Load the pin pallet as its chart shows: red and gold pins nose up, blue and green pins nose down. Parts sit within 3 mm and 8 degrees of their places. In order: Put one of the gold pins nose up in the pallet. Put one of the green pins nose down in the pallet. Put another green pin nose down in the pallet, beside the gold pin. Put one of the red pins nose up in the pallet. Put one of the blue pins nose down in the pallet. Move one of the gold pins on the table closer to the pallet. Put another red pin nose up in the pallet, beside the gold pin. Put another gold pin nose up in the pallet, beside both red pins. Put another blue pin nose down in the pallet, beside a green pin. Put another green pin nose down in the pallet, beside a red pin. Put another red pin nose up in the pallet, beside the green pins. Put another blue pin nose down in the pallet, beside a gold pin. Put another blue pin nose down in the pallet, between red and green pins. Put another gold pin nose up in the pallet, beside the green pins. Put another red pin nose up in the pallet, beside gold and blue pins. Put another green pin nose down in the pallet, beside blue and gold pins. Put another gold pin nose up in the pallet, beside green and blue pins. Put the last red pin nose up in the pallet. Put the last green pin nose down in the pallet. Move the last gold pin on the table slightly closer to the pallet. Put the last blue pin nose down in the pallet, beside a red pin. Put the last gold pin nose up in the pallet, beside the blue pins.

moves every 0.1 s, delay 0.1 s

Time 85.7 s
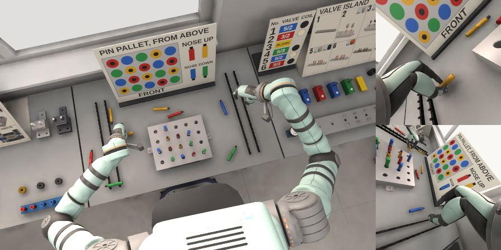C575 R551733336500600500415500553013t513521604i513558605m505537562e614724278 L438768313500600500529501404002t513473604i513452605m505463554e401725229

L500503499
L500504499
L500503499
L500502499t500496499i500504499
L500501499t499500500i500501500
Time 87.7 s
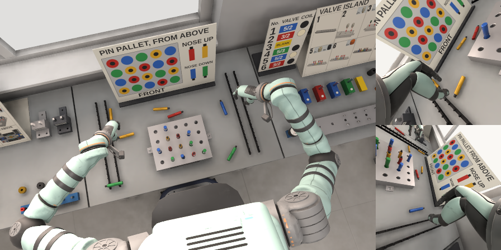C575 R551733336500600500415500553013t513521604i513558605m505537562e614724278 L434748310499600500476500403013t513479605i513442606m505464561e385700226

L491468495500523499500m500499501
L492472495500516499500m500499501
L494478495500508499500
L496485497500503500500
L497491498
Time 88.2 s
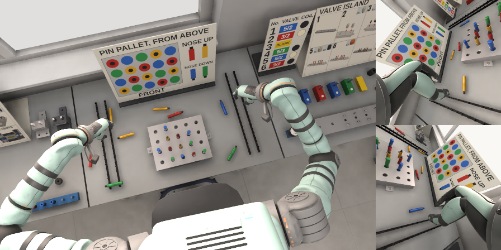C575 R551733336500600500415500553013t513521604i513558605m505537562e614724278 L430734307500600501448501415014t513479605i513442605m505463562e381688224

L499495499
L500497499
hold
hold
B499500500
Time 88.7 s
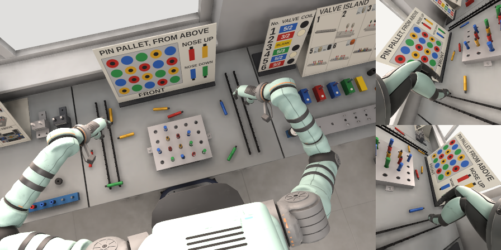C575 R551733336500600500415500553013t513521604i513558605m505537562e614724278 L429733307500600501448500415014t513479605i513442605m505463562e381687224

B491500500
B476500500
L501497494500500500500 B462501501
L502495490 B455501501
B456500501
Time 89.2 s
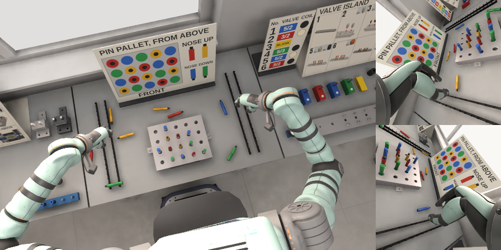C575 R554733322500600500415500552013t513521604i513558605m505537562e618724263 L432733293500600500448500415014t513479605i513442605m505463562e384686208

B466500501
B483500500
hold
hold
hold
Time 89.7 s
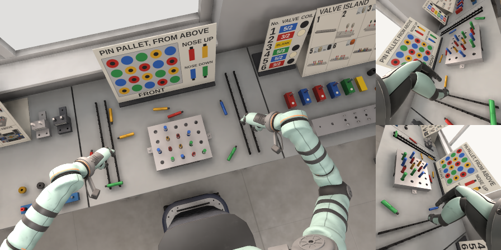C575 R555734314500600500415500553013t513521604i513558605m505537562e619724256 L434734285500600500448500415014t513479605i513442605m505463562e387687201

hold
hold
hold
hold
hold
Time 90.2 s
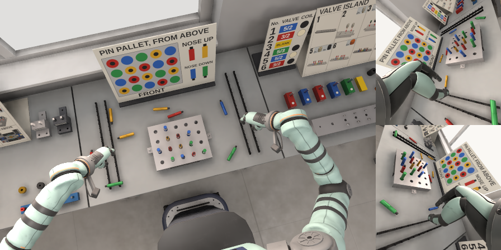C575 R556733312500600501415500552013t513521604i513558605m505537562e619724255 L435733283500600500448500415014t513479605i513442605m505463562e387687200

L500500503
L500499500
L500500500499498498500
L500503503498494496500
L500510511496489491500
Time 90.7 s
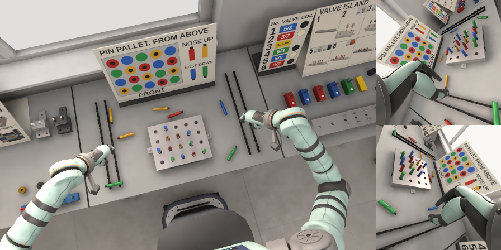C575 R556733313500600500415500552013t513521604i513558605m505537562e619724255 L434734285503600498451500413014t513479605i513442605m505463562e387688201

L499516519494484486500
L498523526493479481500
L498528531494474477500
L498531531496472475500
L498533530499471474500
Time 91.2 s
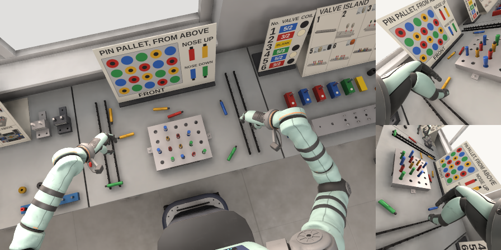C575 R556733314500600500415500552013t513521604i513558605m505537562e619724255 L434748300542591496491500400014t513479605i513442605m505463562e393702208

L498533526501474477500
L499531521503478481500
L500525516503483486500
L500517510503489491500
L500511505502494495500
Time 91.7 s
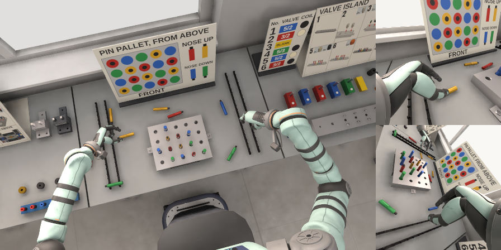C575 R556733313500600500415500552013t513521604i513558605m505537562e619724255 L435762312567572518526499403014t513479605i513442605m505463562e402717210

L500506501501497498500
hold
L500500499
hold
hold
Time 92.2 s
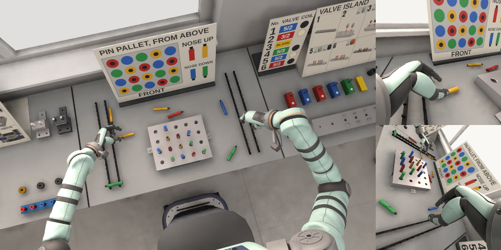C575 R556733313500600500415500552013t513521604i513558605m505537562e619724255 L435764312568571520529500404014t513479605i513442605m505463562e403719210

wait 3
L501498498
hold
L500498499
hold
hold
L501506497499499500500
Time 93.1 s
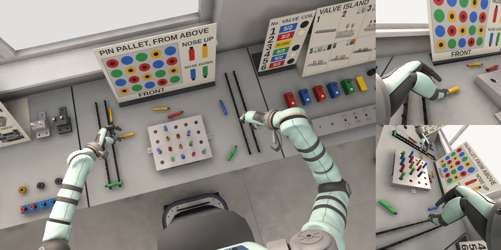C575 R556733313500600500415500552013t513521604i513558605m505537562e619724255 L435764312568571520529500404014t513479605i513442605m505463562e403719209

L501514495498499500500
L501513496
L501509498t500497500i500503500
L500506499t499495500i500506500
L500503500t499495500
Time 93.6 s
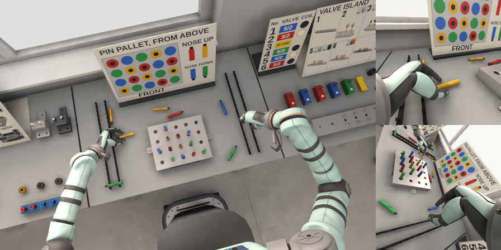C575 R556733313500600500415500552013t513521604i513558605m505537562e619724255 L435771311568571519529498404010t513477605i513444606m505463562e405721209

Lt499495500i500506500
Lt500495500i500506500
Lt500495500i501507500
Lt500495500i501507500
Lt500496499i501505498
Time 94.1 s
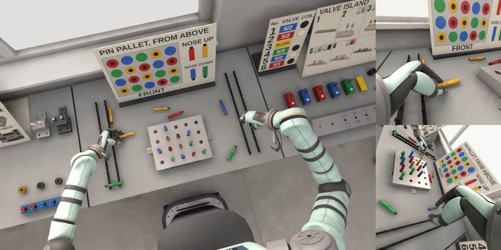C575 R556733313500600500415500552013t513521604i513558605m505537562e619724255 L435771311568571520530498404002t513472605i513450607m505463562e405722209

Lt500492497i501508496m500500497
hold
Lt500493497
L500500500i501507498m500500497
L500499500
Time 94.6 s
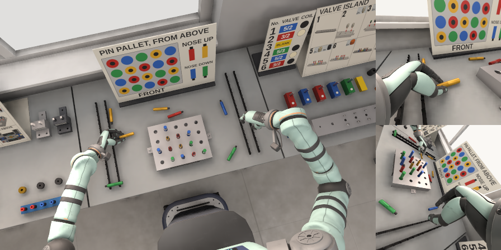C575 R556733313500600500415500552013t513521604i513558605m505537562e619724255 L435771311568571519529498404002t514472604i514452605m505463559e405722210

L501493498
L503485497499501501500m500500497
L509473494498503503500t500494499i500505499
L517464489498506507500t500495499i500504499m500500499
L529458483496512512500
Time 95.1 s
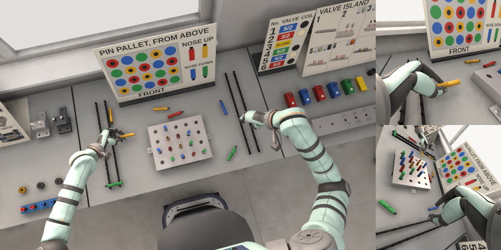C575 R556733313500600500415500552013t513521604i513558605m505537562e619724255 L438761309564575515525497403002t513472604i513451606m506463555e400715209

L541456479494517516500t501494499i501506498
L549459478494521521500t501493498i501507497
L554463479495524524500t501492498i501508498m500500499
L558469481497527527500i501508498
L562473483499529530500
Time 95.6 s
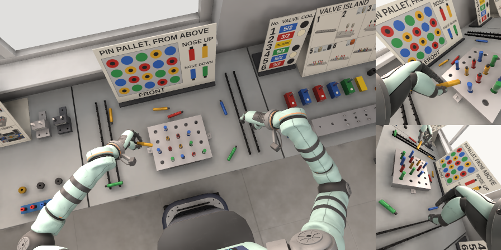C575 R556733313500600500415500552013t513521604i513558605m505537562e619724255 L464742297529595489488492401002t513472605i513451606m506463555e399702224

L565478487503532531500m500500499
L566483491506534532500e551484564
L566489497510534532500
L564496502514535530500
L560506508517536528500
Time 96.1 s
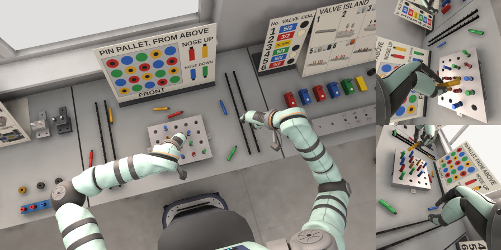C575 R556733314500600500415500552013t513521604i513558605m505537562e619724255 L497736295466594506439482423002t513472605i513451606m506463554e426693255

L555516513519534525500
L542524514517528518500
L529528513513521512500
L515526509508513506500
L506520504505507502500
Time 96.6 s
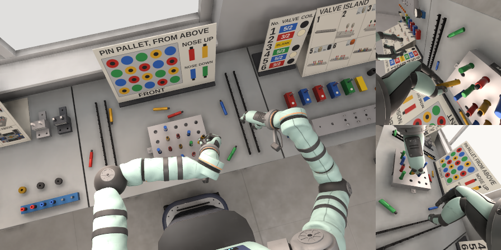C575 R556733313500600500415500552013t513521604i513558605m505537562e619724255 L518748304450572548417475451002t513472605i513451606m506463554e448698261

L501512501
L499507499t501493498i501507498
Lt501495499i501505498m500500501
Lm500500502
hold
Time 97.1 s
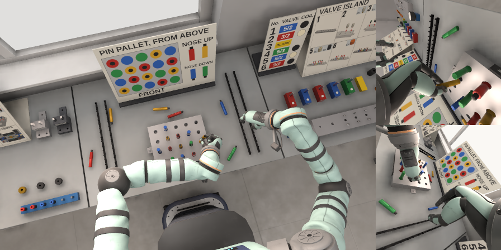C575 R556733313500600500415500552013t513521604i513558605m505537562e619724255 L518752305451571551415475453002t513472605i513451606m506463555e448700260

hold
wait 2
L499499499
L498499499
hold
hold
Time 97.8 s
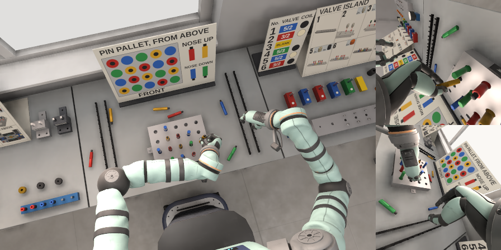C575 R556733313500600500415500552013t513521604i513558605m505537562e619724255 L518752305451571551415476453002t513472605i513451606m506463556e448700260

hold
R496499500 L500501498500501500500
R493500501 L501503498500501499500
R488501503 L501503499500500498500
R484502505 L501501500502500496500
R479504506499501501500 L496501497505500491500
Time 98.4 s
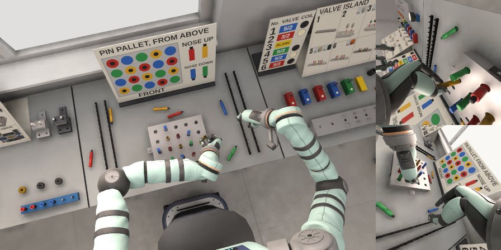C575 R551734315500600500415500552013t513521604i513558605m505537562e616724258 L519754305454572552414479453002t513472605i513451606m506463556e448702260

R475505508498502502500 L492503494507500486500
R472506508496504503500e476506511 L491506494507500487500
R473506509494507504500e476507510 L493509495506500491500
R475506509493509506500e477506508 L496509497503500495500
R475507509492509507500 L499507499t501495499i500503499m500500501
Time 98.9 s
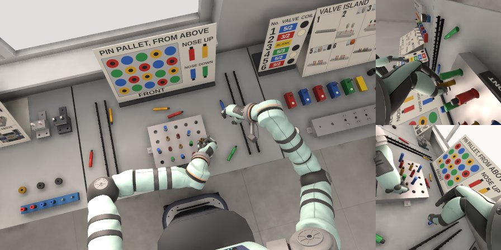C575 R537739320493599490421500561013t513521604i513558605m505537562e604727264 L516758303467574559412500452002t513472605i513451606m506463556e439709254

R476507510491510508500 L500504499t500498500i500501500m500500501
R476507510491511509500 Lt500501500i500499500m500500499
R476508509491511510500 L500498498t500502500m500500499
R475508509492511510500 L500495497t500502500i500499500
R475508508492512511500 L502487495t500503500i500498500
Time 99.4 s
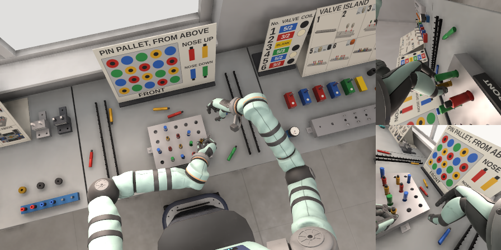C575 R523743326473593476434500575013t513521604i513558605m505537562e593730266 L516759303468574559412500452005t513474605i513449606m506463556e439709253

R476509508492512511500 L502481493t500505500i500494500m500500501e499492504
R477510508493512511500 L500481494500499500500t500505499i500493499m500500502e498492504
R477510508493511511500 L495482495500496500500m500499503e497496501
R477511508494511511500 L484482492500489500500m500499503e494503496
R477512508495511511500 L472482488499482499500m500500502e491511490
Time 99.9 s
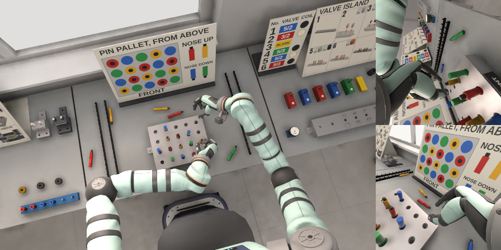C575 R509749331449581471451501587013t513521604i513558605m505537562e581733264 L513749300463574556416500445014t513479604i513442605m506462559e437708254

R477513507496510510500 L459487482499473499500m500501503e489523482
R478513507497508509500e487501500 L448492477499467499500e490534472
R479514507498506507500e492496505 L443497476499464499500e491540464
R480515507499504504500e493493508 L442502476499465499500e495542457
R484516506e492494508 L442506475499466500500e496540452
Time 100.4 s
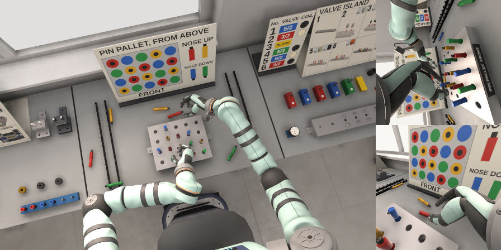C575 R496757335435571473462501592013t513521604i513558605m505537562e574733264 L486746288442578526460501409014t513479604i513442605m506463562e431725237

R488515504e493495507 L441508475499468500500
R493511502e497496505 L441510475500471500500
R498507501e500496504 L441512475500473500500
R500504500e500497502 L442514475500477501500
R500502499 L443515475500482501500
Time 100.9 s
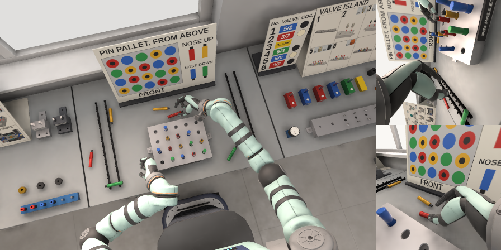C575 R493764337435571474463500593013t513521604i513558605m505537562e573731267 L453753273439579494510500400014t513479604i513442605m506463562e424736212

L450515477500489501500
L459514480500495501500
L470512486e468477485
L481509491e478481493
L491506495
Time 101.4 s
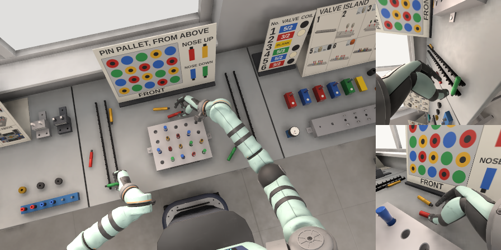C575 R492764337435571474463500593013t513521604i513558605m505537562e573731267 L433760264440579488520500402014t513479604i513442605m506463562e407727200

L497503498
hold
L500499499
hold
hold
hold
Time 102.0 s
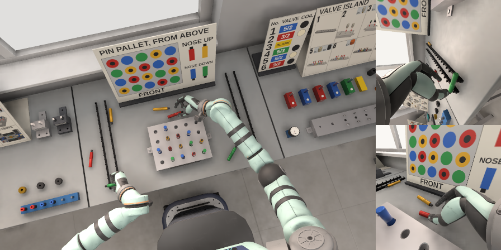C575 R492764337435571474463500593013t513521604i513558605m505537562e573731267 L432761264439579488520500402014t513479604i513442605m506463562e406725199

hold
L502498499
R502498499 L503498499
hold
L501499500
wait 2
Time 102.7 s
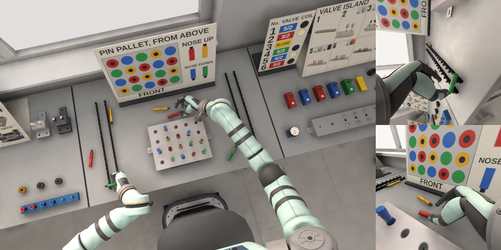C575 R493764337435571474463500593013t513521604i513558605m505537562e573731267 L433761264439579488520500402014t513479604i513442605m506463562e406726200

R500507500499501500500
R500514501498501500500e497496504
R501513500e499495505
R502509500t500502500i500498500e500497504
R501506499t500504500i500496500
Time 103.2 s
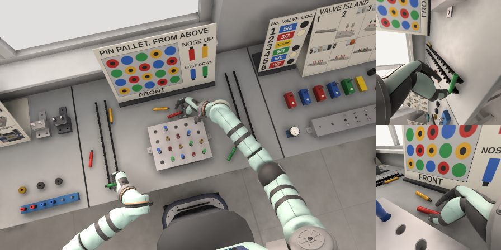C575 R493770337434570473463502593013t513522604i513558605m505537562e572730268 L433761264439579488520500402014t513479604i513442605m506463562e406726200

R501503499
R501500499t500503500i500496500
R501500498t500503500i500496500
Ri500496500
Rt500503500i500495500
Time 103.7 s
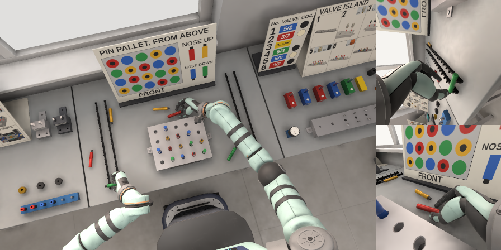C575 R493771337434570473464502593006t513526604i513553605m505537562e572730268 L433761264440579488520500402014t513479604i513442605m506463562e406726200

Rt500503500i500495500
Rt500503500i501495500
Rt500500501i500498499
Rt500503499i500495498
Rt500506498i501493497m500500497
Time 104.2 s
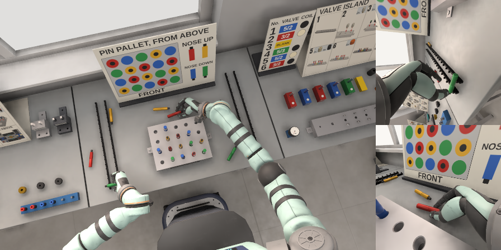C575 R493771337434570473464502593003t513528605i513550605m505537562e572730268 L433761264439579488520500402014t513479604i513442605m506463562e406726200

R500499498
R500493500500498498500t500507498
R500485504501494495500t500506498m500500497
R501477508503488489500t500504499i500496500
R501472511506481484500i500497500m500500497
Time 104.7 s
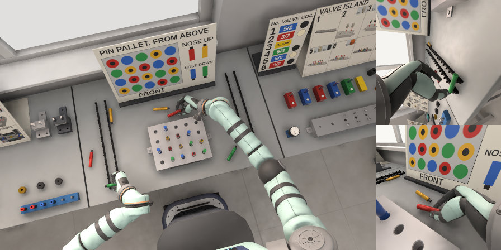C575 R493766339444577469455503589002t513528604i514550605m505537558e572726273 L433761264439579488520500402014t513479604i513442605m506463562e406726200

R502470510511473479500
R503469506515467476500i500496498
R505471499518465476500t501505499i501494498
R507474493521464478500t501506498
R509478487524464481500t501507498i501493498
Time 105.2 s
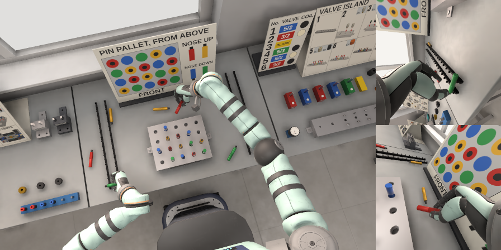C575 R496752341499598479414510551002t513528604i513549605m505537556e566709284 L432762264440579488520500402014t513479604i513442605m506463562e406726199

R511482481526464484500m500500499
R514486474528463488500
R516489469528462491500m500500498
R518494463529462495500
R520499459528462498500
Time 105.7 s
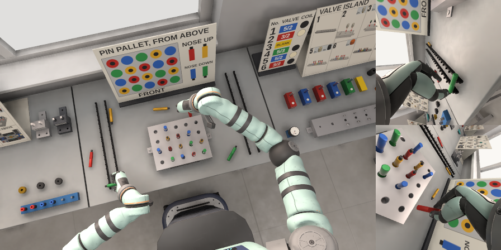C575 R504746329513591540402518491002t513529604i513549605m505537554e583715281 L432762264440579488520500402014t513479604i513442605m506463562e406726199

R519505458525466501500
R517509462520472503500
R512511472513480503500
R508512482507488503500
R504509490503494502500i501494498
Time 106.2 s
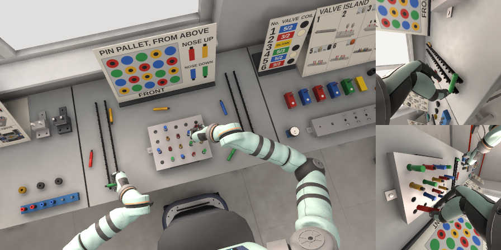C575 R511750313485572568414524455001t513529604i513549605m505537554e602723269 L433761264439579488520500402014t513479604i513442605m506463562e406726200

R501505496t500504499i500496499m500500501
R500502498500499500500m500500502
hold
Rm500500502
hold
R500499498 L501500498
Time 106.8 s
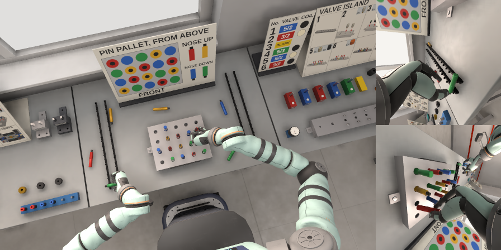C575 R512752313483571568415524453002t513529604i513550606m505537557e603724267 L433761264439579488520500402014t513479604i513442605m506463562e406726200

R500501497 L500507498500499499500
R499503496 L500513497
R499504496 L500513497501499500500
R499503498 L500509498t500498500i500501500
R499502498500500501500 L500506499t500496500i500503500
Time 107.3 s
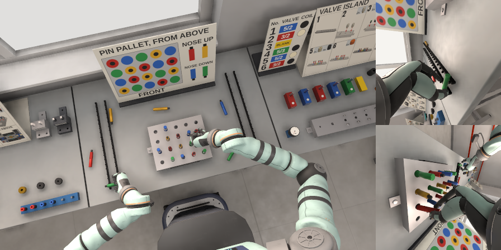C575 R511754311483571568415524453002t513529604i513550606m505537557e603725266 L432767263440579487522501402014t513479604i513442605m506463562e406726199

R499501498499500504500 L501504499
R503501501495500509500 Lt500496500i500503500
R508502504492500514500 L501499500t500497500i500503500
R510505505493500513500 Lt500497500i500503500
R508509504496501509500e506506489 Lt500497500i500503500
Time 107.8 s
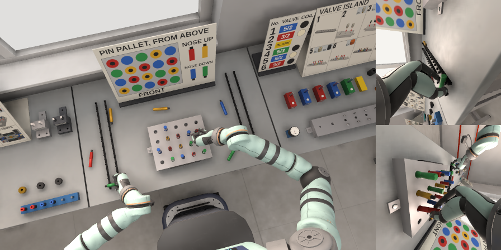C575 R513756312471574561412505452002t512529604i513550606m505537557e607726263 L433769263440579487521500402006t513474604i513446605m506463562e407727199

R504509502498500505500e501507491 Lt500497500i500503500
R501506500t501503499i501497499e499504496 Lt500497500i500503500
R500504499t500501500i500499500e499502498 Lt500496500i500504500
Rt500499500i500501500e500501499 L500498500t500498499i500502499
R501498498i500501500 L501495500t500495498i501505498m500500498
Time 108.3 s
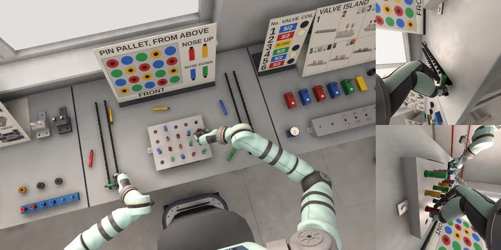C575 R513760313467573560412500452003t513528604i513550606m505537557e608728260 L433769264440579487521500402002t513471605i513449605m506463562e406726199

R501495497t500498500i500502500 L502492502i501505498m500500497
R502488495t500497500i500503500 L506488506t500494498i501506498e504502508
R504481494t500494500i499507500m500500501 L511485510500500499500m500500497
R503480496500501500500m500500502 L515483516500500494500
R500481499499502500500 L519483520500500489500m500500497
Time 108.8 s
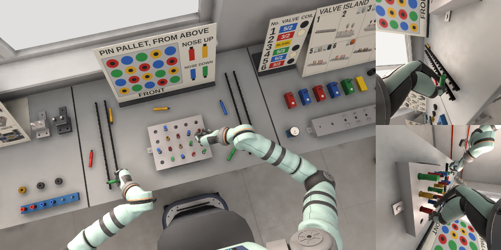C575 R515753311468573560412500453011t513523604i513556606m505537558e610726261 L437762269443581487522499402002t513471604i513450605m506463558e410729203

R496478502496506498500m500500502 L520483522501499484500
R492474505493510497500m500500502 L519485523502499479500e502496516
R486476509488517496500m500500502 L517487522503499477500m500500498e497492514
R482480513484524495500m500500502 L516489521502499476500e497493511
R478487516480530496500 L516490520502498475500e498495507
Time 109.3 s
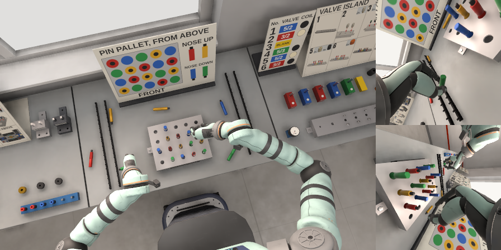C575 R510742316488585551403500477013t513521604i512558606m505537561e601721271 L448756281478597489522494403002t513471604i513450605m506463555e412728212

R476493518477534499500 L515491519503498475500
R476499520475535502500m500500501 L515492518503498476500
R477504521475536505500 L515493518502497476500
R478509521476537509500 L514494518502497476500
R479512521477537512500 L514495517503497476500
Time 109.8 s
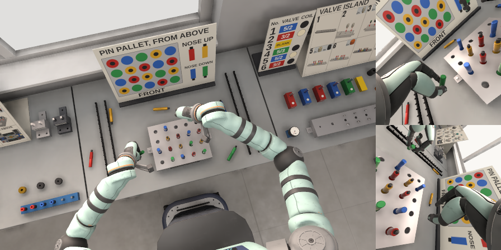C575 R497744326503600508410499543013t513521604i512558606m505537562e579718279 L458753292524597492522486403001t513471604i513450605m506463554e413728213

R480515521479537515500 L514496516503496476500
R480518520482537518500 L514497516503495476500
R481521519485537521500 L514499516503495476500
R482523518488536522500e485513488 L513500515503495476500
R484523515492533521500e491510491 L512501513502495479500
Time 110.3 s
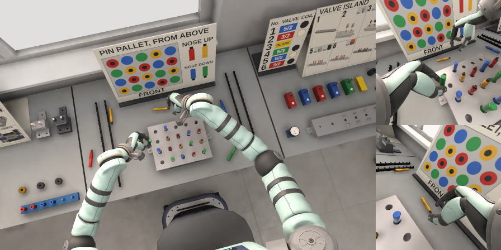C575 R484754336465592483458501591014t513521604i512558606m505537562e566722275 L467751302564576500523480405001t513471604i513450605m506463554e418733212

R487521512495528519500e492509491 L510503511502496483500
R491517508498520515500e491509490 L508503507502497488500
R495514505500513510500 L505503504501498492500
R498510502500508506500 L503503502501498495500
R499505500500504503500 L502502500
